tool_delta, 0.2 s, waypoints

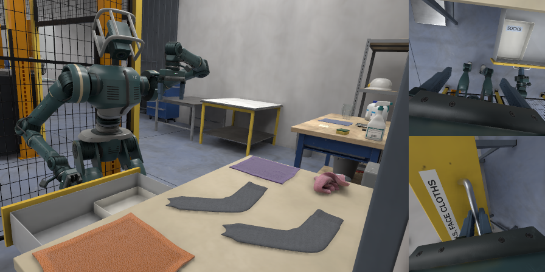R -452 527 934, 69 49 -53, -40 87 29, 12. L -142 117 1182, 0 100 0, -70 0 -71, 110. Base. Camera 568, 2 24 97, 100 -8 0

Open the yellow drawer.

R501506495499500500489 L500500500 B500500500
